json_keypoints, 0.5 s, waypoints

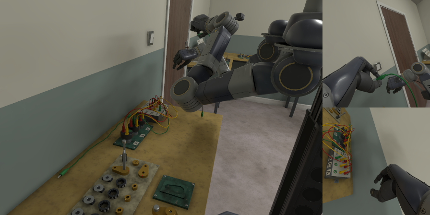R 544 -393 1052, 59 -6 -80, 52 79 32, 8, tips 15 30 124, 15 63 125, 6 44 74, -10 40 66, -22 39 60. L 407 -235 1262, 30 -70 -64, -64 35 -68, 1, tips 16 -35 124, 16 -56 126, 6 -45 62, -10 -43 56, -22 -42 51. Base. Camera 231 800 1333, 28 -87 -40, -94 -33 6
{"right": {"points": [472.6, -385.2, 1148.4, 536.6, -403.9, 1047.7, 551.2, -381.7, 1056.7], "thumb": [15.2, 30.3, 124.3], "index": [15.4, 63.3, 125.3], "middle": [6.5, 43.6, 74.2], "ring": [-9.8, 40.4, 66.0], "little": [-21.6, 39.3, 59.6]}, "left": {"points": [371.2, -150.6, 1339.6, 400.6, -231.4, 1255.3, 413.9, -238.6, 1269.3], "thumb": [15.7, -34.7, 124.4], "index": [16.3, -55.6, 125.7], "middle": [6.4, -45.1, 62.4], "ring": [-10.2, -43.4, 55.7], "little": [-22.0, -42.1, 50.8]}, "base": [0.0, 0.0, 0.000]}

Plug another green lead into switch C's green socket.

{"right": {"points": [480.3, -229.9, 1158.7, 546.4, -237.3, 1057.8, 556.8, -212.8, 1066.7], "thumb": [15.5, 30.1, 124.3], "index": [15.2, 63.5, 125.6], "middle": [6.4, 43.5, 74.2], "ring": [-9.9, 40.6, 66.0], "little": [-21.0, 39.1, 59.7]}, "left": {"points": [453.6, 30.1, 1229.2, 436.7, -63.1, 1154.8, 450.8, -72.2, 1165.7], "thumb": [17.4, -46.4, 120.9], "index": [18.1, -44.3, 121.7], "middle": [6.4, -45.1, 62.2], "ring": [-10.4, -42.8, 55.9], "little": [-21.4, -41.7, 50.7]}, "base": [-0.1, -0.2, 0.000]}
